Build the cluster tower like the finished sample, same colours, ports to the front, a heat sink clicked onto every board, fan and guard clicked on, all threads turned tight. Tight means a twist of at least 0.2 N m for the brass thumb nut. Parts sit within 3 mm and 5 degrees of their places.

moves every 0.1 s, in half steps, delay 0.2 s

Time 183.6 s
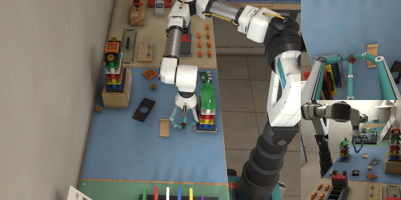C549 R530812480500600500425500567015t500490698i514507699m486507699e537719563

R504468594502570499500e583480582
R507472588502570499500
R513476583502570499500
R512476579502570499500
R515478576502570499500
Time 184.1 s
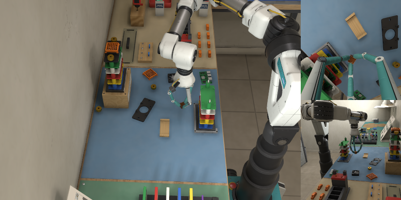C549 R530805501501600500468501595015t500490698i514507699m486507699e554715582

R518482572502570499500t500508497i483495494
R522484571502570499500
R522486569502570500500
R524486570504568499500
R529488569504568499500
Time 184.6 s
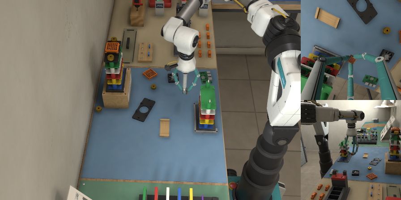C549 R534801517502600500519500598014t500491698i513508699m486507699e572715593

R531490569502568499500t500507498m517494494
R535494570502570499500
R538496571502570500500
R544500572504570499500
R550506576504570499500m518495494
